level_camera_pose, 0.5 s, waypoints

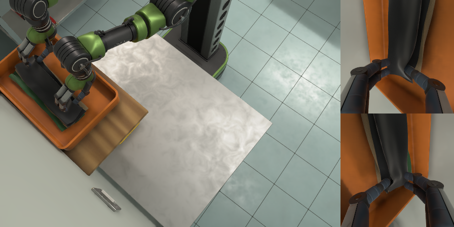R -471 925 467, -50 74 -44, -56 -67 -49, 28, tips 0 -24 145, 12 22 147, -12 22 146. L -333 924 308, -50 74 -45, 55 67 50, 29, tips 0 23 145, 12 -23 147, -12 -22 146. Base. Camera 2141, 0 96 28, 100 0 0
R382731367450574456444433451028t500500500i500500500m500500500 L417731327450574455555567550029t500500500i500500500m500500500 B500500500

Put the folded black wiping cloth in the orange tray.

R388710373440548436467412465029 L422709333440549436533587535028
